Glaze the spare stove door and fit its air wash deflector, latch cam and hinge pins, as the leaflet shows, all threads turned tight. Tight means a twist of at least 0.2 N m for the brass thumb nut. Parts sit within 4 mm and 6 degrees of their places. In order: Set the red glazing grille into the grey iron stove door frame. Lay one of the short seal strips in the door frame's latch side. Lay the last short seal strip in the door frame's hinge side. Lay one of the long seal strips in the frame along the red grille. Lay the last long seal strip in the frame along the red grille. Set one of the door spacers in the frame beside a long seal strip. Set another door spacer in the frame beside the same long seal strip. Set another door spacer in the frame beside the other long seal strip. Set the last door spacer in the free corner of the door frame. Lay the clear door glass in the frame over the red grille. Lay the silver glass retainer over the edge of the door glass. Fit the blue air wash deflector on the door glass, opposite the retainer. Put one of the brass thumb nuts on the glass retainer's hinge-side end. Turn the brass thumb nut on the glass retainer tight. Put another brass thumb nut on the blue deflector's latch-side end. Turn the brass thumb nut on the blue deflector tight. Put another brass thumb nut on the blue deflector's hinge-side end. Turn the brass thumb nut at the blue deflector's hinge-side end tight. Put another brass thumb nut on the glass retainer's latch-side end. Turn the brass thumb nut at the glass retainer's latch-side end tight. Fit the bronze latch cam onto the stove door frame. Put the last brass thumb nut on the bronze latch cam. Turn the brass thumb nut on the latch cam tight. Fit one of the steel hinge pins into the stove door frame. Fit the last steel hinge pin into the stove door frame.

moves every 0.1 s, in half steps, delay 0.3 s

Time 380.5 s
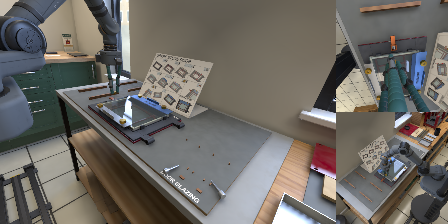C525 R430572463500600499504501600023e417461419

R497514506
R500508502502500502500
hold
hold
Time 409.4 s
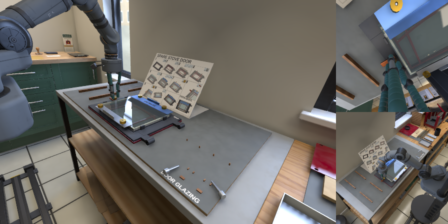C525 R430581466500600500571500429023e413470424

R500500498500612500500
R500500498500610500500e487514495
R500500498500610500500
R500500500500496500500
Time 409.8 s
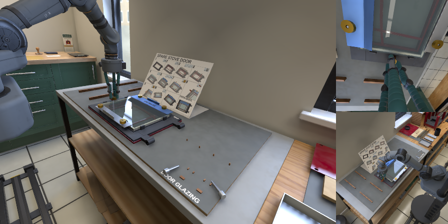C525 R430581466500600500495500400023e412472424

hold
hold
hold
hold
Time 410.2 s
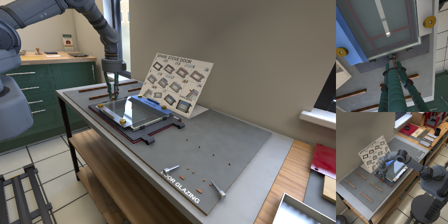C525 R430581467500600500477500403023e411473423

R500500498500508500500
R500500498500520500500
R498500498500528500500
R498500500500528500500
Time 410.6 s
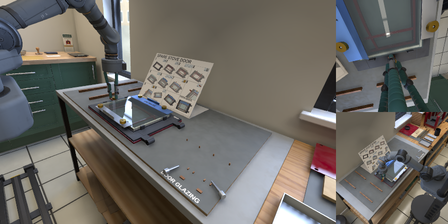C525 R430581467500600500475500403023e411473423

R498500500500522500500
R498500498500516500500
R498500498500512500500
R498500500498512502500
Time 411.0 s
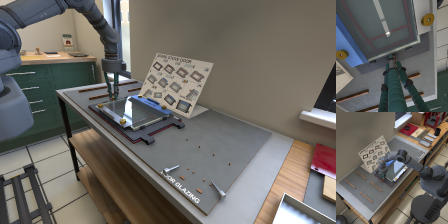C525 R430581467500600500460500408023e411473423

R498500500498512502500
R500500500502498500500
hold
hold
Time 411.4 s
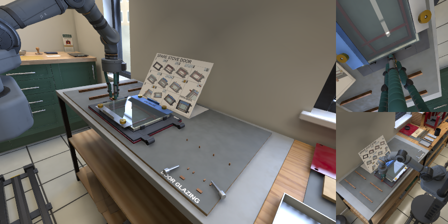C525 R430581466500600499454499411023e411473423

hold
hold
R500500500500498500511
hold
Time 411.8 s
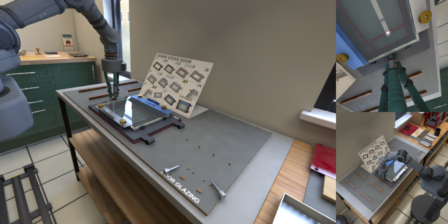C525 R430581466500600501456501410023e411473423

hold
hold
hold
hold
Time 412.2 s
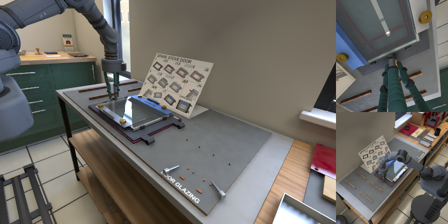C525 R430581466500600501456501410035e411473423

R502482496500506500500
R507464487498514500500
R524460461500522500500
R539468432500530500497
R549480414498534500500
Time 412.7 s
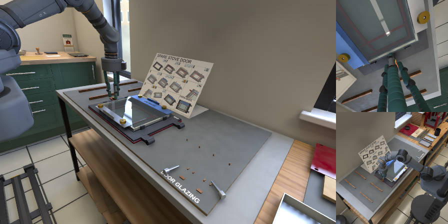C525 R431578465500600501452501412035e410470421

R553492408498532500500
R555500406498530500500
R555502406498530500500
R556500404498530500500
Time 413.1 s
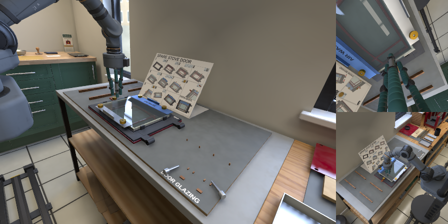C525 R441573449500600501433501425032e415462411

R556500404498530500500
R556500404498530500500
R553500406498528500500
R555500406498530500500
